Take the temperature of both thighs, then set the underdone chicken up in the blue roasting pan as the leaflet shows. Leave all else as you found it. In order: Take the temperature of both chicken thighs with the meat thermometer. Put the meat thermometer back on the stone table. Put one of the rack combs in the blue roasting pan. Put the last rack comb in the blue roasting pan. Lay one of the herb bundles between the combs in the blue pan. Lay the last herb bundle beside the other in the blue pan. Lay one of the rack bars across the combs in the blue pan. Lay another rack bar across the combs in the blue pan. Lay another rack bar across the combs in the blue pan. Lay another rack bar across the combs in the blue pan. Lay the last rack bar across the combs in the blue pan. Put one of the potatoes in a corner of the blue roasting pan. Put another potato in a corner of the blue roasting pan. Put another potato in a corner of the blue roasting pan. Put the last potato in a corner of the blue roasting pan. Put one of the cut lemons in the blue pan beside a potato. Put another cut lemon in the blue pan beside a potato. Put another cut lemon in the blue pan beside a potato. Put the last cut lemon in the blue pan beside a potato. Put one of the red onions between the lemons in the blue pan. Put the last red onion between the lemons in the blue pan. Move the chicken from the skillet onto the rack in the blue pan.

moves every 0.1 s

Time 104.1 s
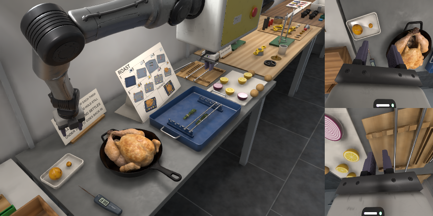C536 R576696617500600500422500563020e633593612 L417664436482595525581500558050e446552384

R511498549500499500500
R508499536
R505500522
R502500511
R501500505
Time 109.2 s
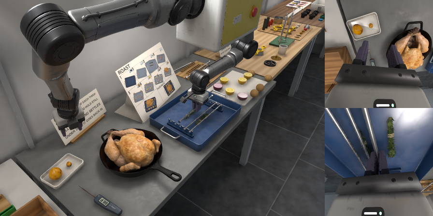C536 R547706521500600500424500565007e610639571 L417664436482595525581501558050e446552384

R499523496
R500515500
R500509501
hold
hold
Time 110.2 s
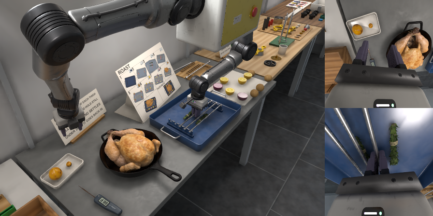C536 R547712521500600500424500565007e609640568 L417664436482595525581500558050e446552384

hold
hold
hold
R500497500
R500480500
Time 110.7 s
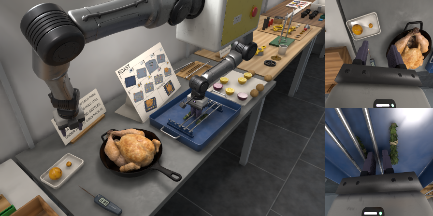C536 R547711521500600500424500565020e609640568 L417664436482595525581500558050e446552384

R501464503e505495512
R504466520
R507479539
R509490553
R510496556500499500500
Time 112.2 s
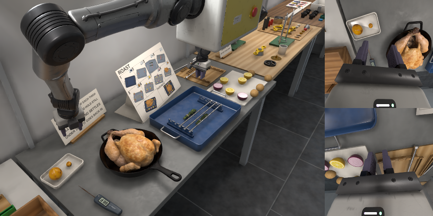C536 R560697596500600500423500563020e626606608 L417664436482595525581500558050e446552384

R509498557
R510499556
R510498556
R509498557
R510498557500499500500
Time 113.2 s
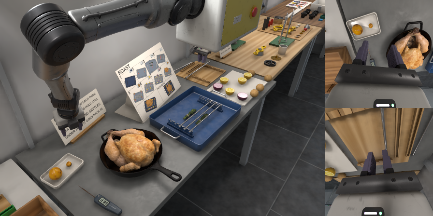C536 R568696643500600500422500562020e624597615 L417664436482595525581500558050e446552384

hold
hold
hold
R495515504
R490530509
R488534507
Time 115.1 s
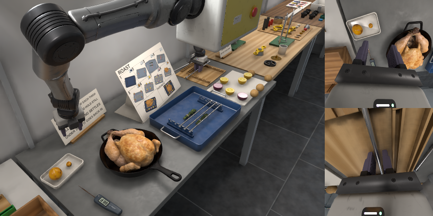C536 R564715647500600500422500562020e609611611 L417664436482595525581500558050e446552384

hold
hold
hold
hold
R500498500e500496503
R500486500
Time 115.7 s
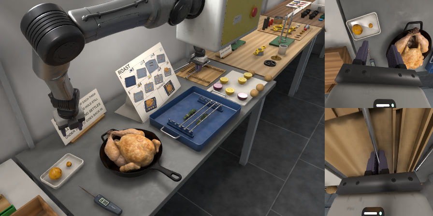C536 R564715647500600500422500562007e609611611 L417664436482595525581500558050e446552384

R499473500
R498463492
R496462481
R494474464
R491490452
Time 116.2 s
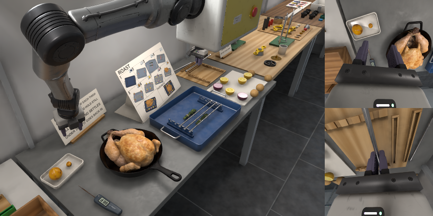C536 R563700642500600501422500562007e620600615 L417664436482595525581500558050e446552384

R490500445499501500500
R489501445
R490500446
R490500446
R490500446
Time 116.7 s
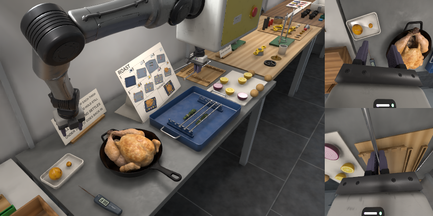C536 R558699614500600500422500563007e623604611 L417664436482595525581500558050e446552384

R490500446
R490500446500501500500
R490500446
R490500446
R489500446
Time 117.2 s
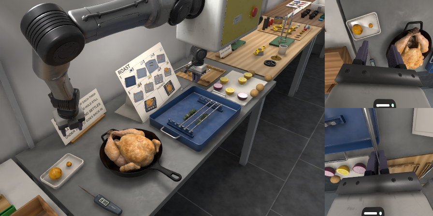C536 R552699583500600500423500564007e620614604 L417664436482595525581501558050e446552384

R490500446
R490500446
R490500446499501500500
R490500446
R489500446
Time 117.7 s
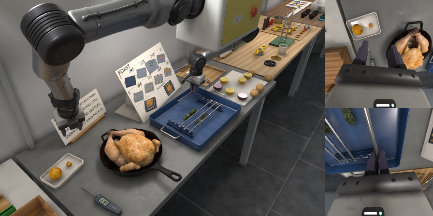C536 R547699557500600500423500564007e615627592 L417664436482595525581501558050e446552384

R490500446e483523472
R490500446e482523470
R490502449e483521468
R493515461e486517471
R496527475500501501500e489511477
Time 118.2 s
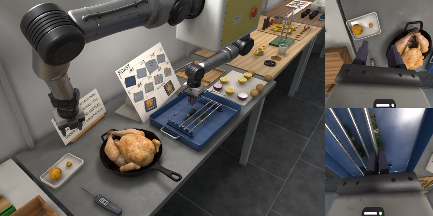C536 R542702528500600500424500564007e606638576 L417664436482595525581501558050e446552384

R499529490
R500521497500500500500
R500513501
R499508501
hold
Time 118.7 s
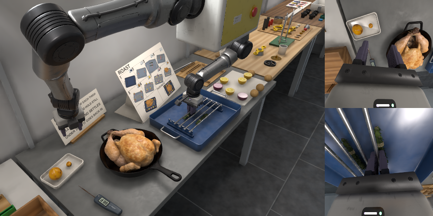C536 R541712526500600500424500565007e604640572 L417664436482595525581501558050e446552384

R500501500
hold
hold
R500501500500500500513
hold
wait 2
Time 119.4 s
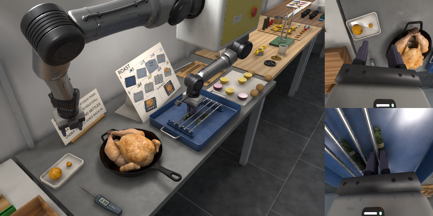C536 R541712526500600500424500565014e604640572 L417664436482595525581500558050e446552384

hold
hold
R500489500
R500470500
R501463512
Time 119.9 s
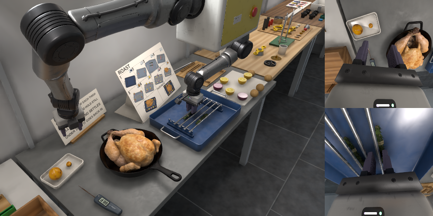C536 R541707525500600500424500565020e605640573 L417664436482595525581500558050e446552384

R503473531500501501500
R506488548501501501500
R507496555501501501500
R506500557501501501500
R506501557501501501500
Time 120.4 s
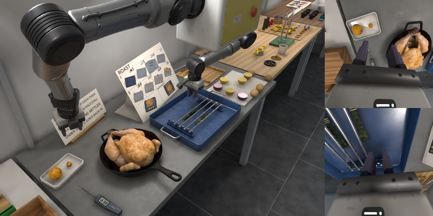C536 R544700545499600501425498566020e612630588 L417664436482595525581500558050e446552384

R506501557501501501500
R507501557501501501500
R506501557501501501500
R506500557501501501500
R506500557501501501500
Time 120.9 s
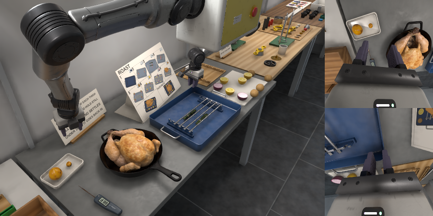C536 R547700578496600503426496567020e618618601 L417664436482595525581500558050e446552384

R507501557501501501500
R507501557501501501500
R506500557501501501500
R506500557501501501500
R506501557501501501500
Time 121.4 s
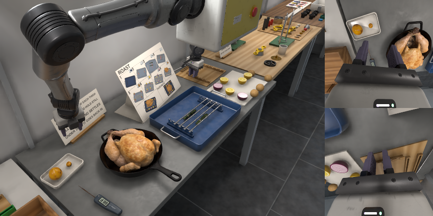C536 R550701608495600504427493568020e620608609 L417664436482595525581500558050e446552384

R507501557501501501500
R506500556501501502500
R506500556
R507501557501501501500
R506501557501501501500
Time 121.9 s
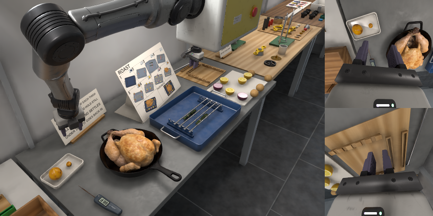C536 R553701637492600505429491569020e617604614 L417664436482595525581500558050e446552384

R506501556501501501500
R506500556502501501500
R506500556502501501500
R505500550
R504501538
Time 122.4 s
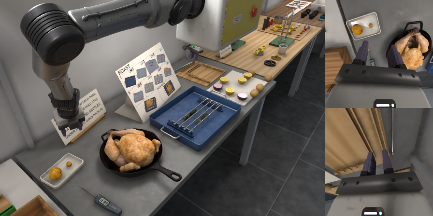C536 R556701664491599507430488571020e606606616 L417664436482595525581501558050e446552384

R502501523
R501501512501501500500
hold
R500500501500500500500
hold
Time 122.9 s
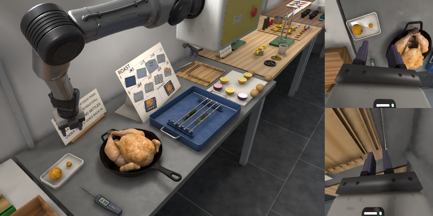C536 R557701673490599508431488571020e600607616 L417664436482595525581501558050e446552384

R500500500
hold
hold
R486504491500500500494
R472508481
R462511475e485506498
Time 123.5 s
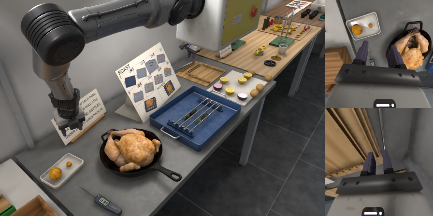C536 R550704668490599508430488571018e598608616 L417664436482595525581501558050e446552384

R464511476
R465510478
R465510478
R469513480
R476517485
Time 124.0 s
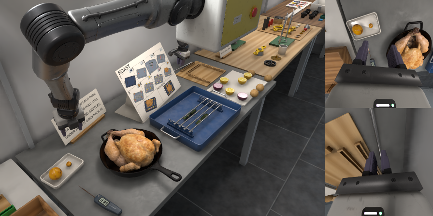C536 R532710657490599508430488571014e588613613 L417664436482595525581501558050e446552384

R487519493
R494518499
R499515502
R499510501
R499505501
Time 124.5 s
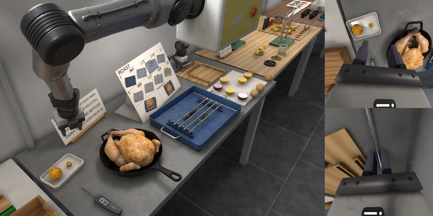C536 R530717656490599508430488571014e577618608 L417664436482595525581501558050e446552384

hold
hold
R501500500
hold
hold
R500500500500500500486
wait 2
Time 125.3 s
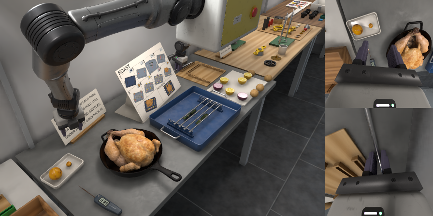C536 R530718656490599508430488571014e576618607 L417664436482595525581500558050e446552384

hold
hold
hold
R500493500
R501480499
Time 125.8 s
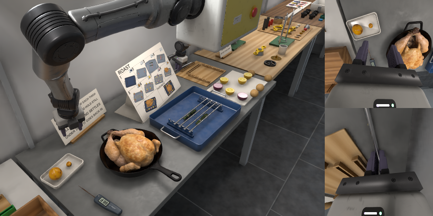C536 R530717656490599508430488571007e578618608 L417664436482595525581501558050e446552384

R504465497500502500500
R508455494500505500500
R515461483499512500500
R526478470499521500500
R534493460498527500500e545489499
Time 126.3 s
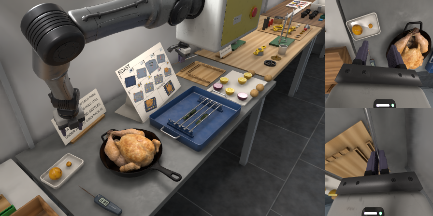C536 R536700649492599509444488582007e601609615 L417664436482595525581500558050e446552384

R537499457498530500500
R536499459498530500500
R537500458498530499500
R537501458498530499500
R536501459499530500500
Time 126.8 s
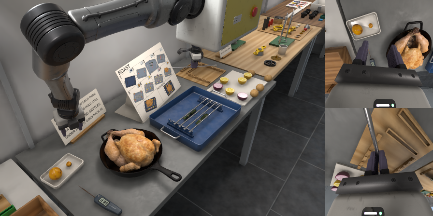C536 R555699627498600509493491599007e621605611 L417664436482595525581500558050e446552384

R536500459499531500500
R537500458498531500500
R536500457498531500500
R535500457498530500500
R528500456499531500500
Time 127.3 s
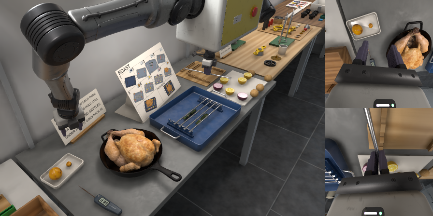C536 R574699605502600507547493588007e636602604 L417664436482595525581500558050e446552384

R517501454499533501500
R501501452499534501500
R486500452499533501500e500525478
R474500454499532501500
R469500455499531501500
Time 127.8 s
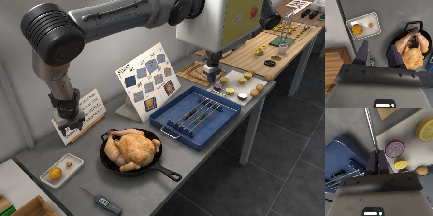C536 R573699581504600503588495547007e640611593 L417664436482595525581500558050e446552384

R467500455499530501500
R467500455499530501500
R467500456500530502500
R467500455500530502500e481533455
R467500455500529502500e479530453
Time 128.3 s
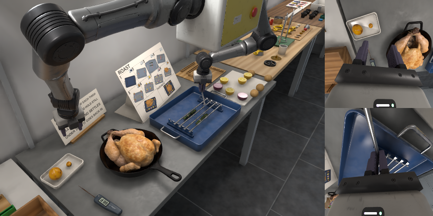C536 R556700558502600501600498494007e632630572 L417664436482595525581501558050e446552384

R467499456500529501500e477527449
R467499456500530501500e476524446
R467500456500530501500e474520445
R470506461500527502500e476515450
R477516469500521502500e479509460
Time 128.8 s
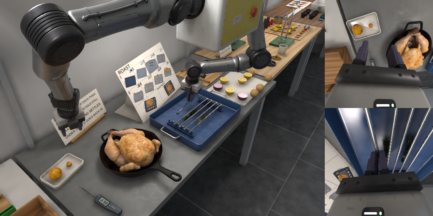C536 R541700537501600500586499449007e619642544 L417664436482595525581501558050e446552384

R486522481500513501500e484505475
R494522492e490503489
R499516499500501500500e495502498
R501510501
R500505501
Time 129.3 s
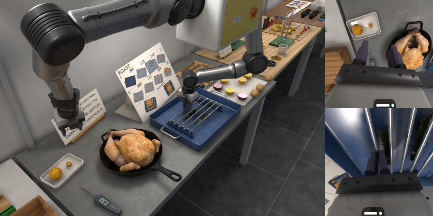C536 R536710530500600500576500435007e615643538 L417664436482595525581500558050e446552384

hold
hold
hold
R500501500499500501513
hold
hold
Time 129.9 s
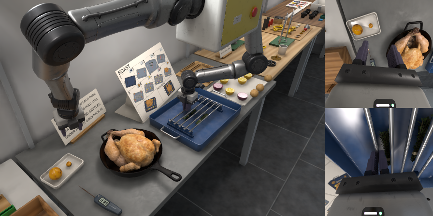C536 R536710531501600501576500435007e614643538 L417664436482595525581500558050e446552384

hold
hold
R500500500
R500492500
R500478500
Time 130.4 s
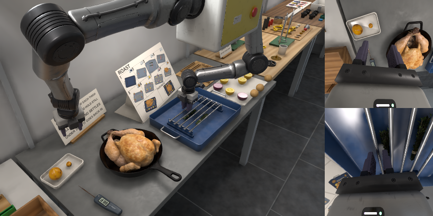C536 R536708530500600500576500435020e615643538 L417664436482595525581500558050e446552384

R500475500
R500486500
hold
hold
R515492507500496500540e516495512
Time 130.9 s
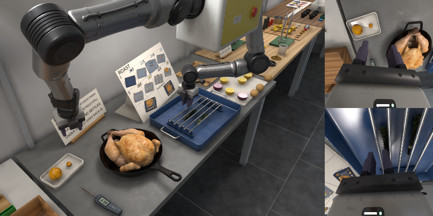C536 R536703530500600500576500435020e616643537 L417664436482595525581501558050e446552384

R531485514500492500540e532488522
R545487521500489500540e542482529
R548493522500488500540e543478531
R549495523500487500537e543474534
R549495523500487500500e541469535
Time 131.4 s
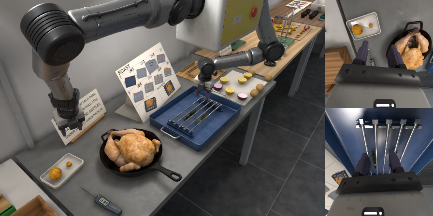C536 R559697541499600500588501453051e636633552 L417664436482595525581500558050e446552384

R549495523500487500500e539466535
R549496523500488500500e536462535
R549496523500488500500e532459536
R549495523500487500500e528456536
R549495523500487499500e524455536
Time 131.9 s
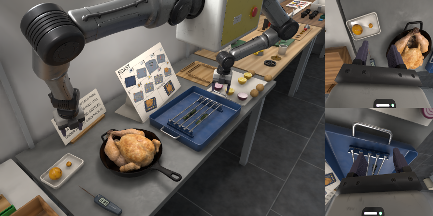C536 R582695552499600500596501472066e654613570 L417664436482595525581500558050e446552384

R549496523500487499500e519454535
R549496523500488500500e515452535
R549495523500488500500
R550495523500487500500
R549495523500487500500
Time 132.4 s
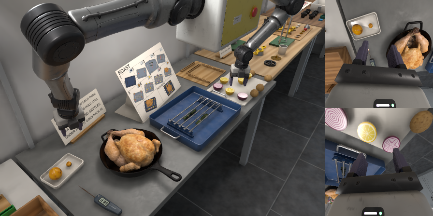C536 R608692564500600500600500495066e661588588 L417664436482595525581500558050e446552384

R549496522500487500500
R549496522500487500500
R549495523500487500500e490466526
R549495523500488500500e485471527
R549495523500488499500e486476522
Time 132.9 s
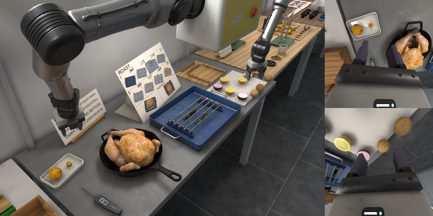C536 R636690578499600499598501520066e657569602 L417664436482595525581500558050e446552384

R547495522500488499500e488482516
R539496517500490500500
R527497513501493500500
R515499506500496500500
R507500503
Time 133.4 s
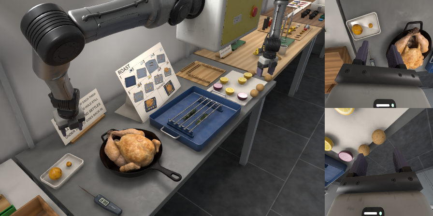C536 R651688584499600500594501533066e653563607 L417664436482595525581500558050e446552384

R502500501
hold
hold
R499519502
R498537505501499499500
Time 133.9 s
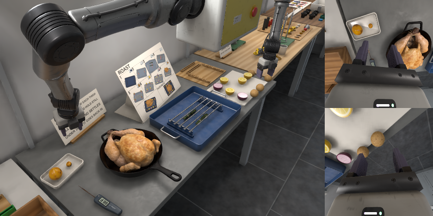C536 R651691585500600500594501533066e654565605 L417664436482595525581500558050e446552384

R497544504
R497539503
R499534502
R500529501
R500521500
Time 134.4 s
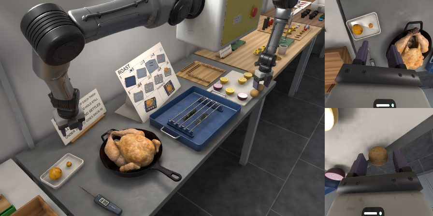C536 R650712587500600500594500534066e657583596 L417664436482595525581501558050e446552384

R499514500
R500507500
hold
hold
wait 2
R500500500500500500497
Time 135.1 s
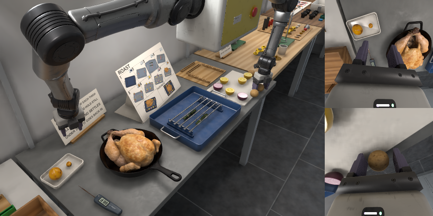C536 R650714587500600500594500534066e657587594 L417664436482595525581500558050e446552384

R500500500500500500496
hold
R500500500500500500497
hold
R500500500500500500497
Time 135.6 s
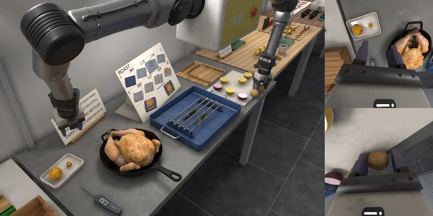C536 R650714587500600500594500534055e657587594 L417664436482595525581500558050e446552384

hold
R500500500500500500497
hold
R500500500500500500497
hold
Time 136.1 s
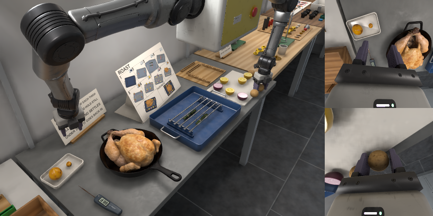C536 R650714587500600500594500534050e657587594 L417664436482595525581500558050e446552384

R500500500500500500497
hold
R500500500500500500497
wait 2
R500497500500500500496
R501481500500500500509
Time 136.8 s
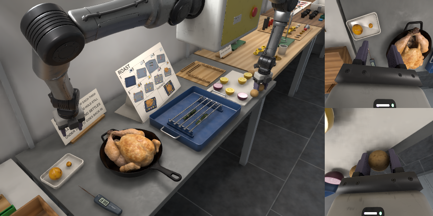C536 R650713586500600500594500534046e657587595 L417664436482595525581501558050e446552384

R500464499
R492458491500499500500
R481464480500498501500
R469479467500496501500e497491507
R463492461500495500500
